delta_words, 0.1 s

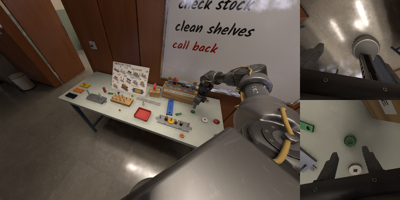R 400 658 569, 0 100 0, 73 0 68, 53. L -574 283 86, 0 100 0, 88 0 47, 110. Base. Head -28 46. Camera 753, 0 72 70, 100 0 0

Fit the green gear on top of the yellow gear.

R down 10 tipaway 0 L left 1 B500500500
